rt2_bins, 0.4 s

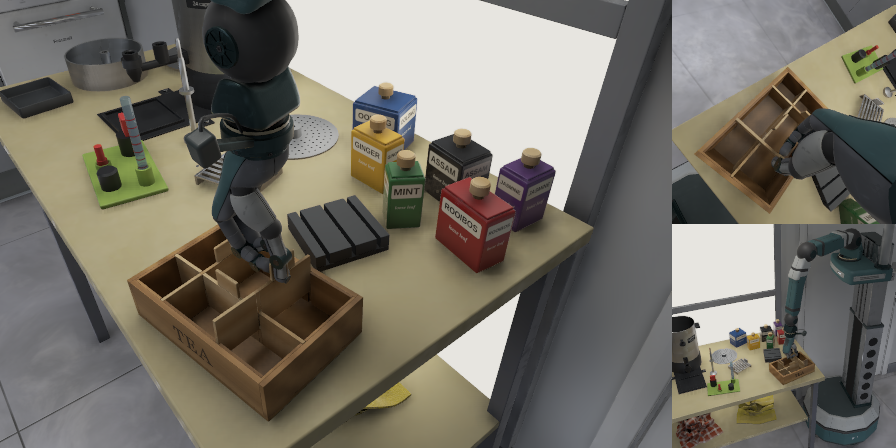R 424 218 89, -53 -19 -83, 77 30 -56, 0, tips 16 43 123, 19 54 108, 6 44 74. Camera 37 368 473, 68 -39 -62, -50 -87 -1

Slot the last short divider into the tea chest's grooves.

0 125 127 128 128 128 128 255 128 128 128 128 128 128 128 128 128
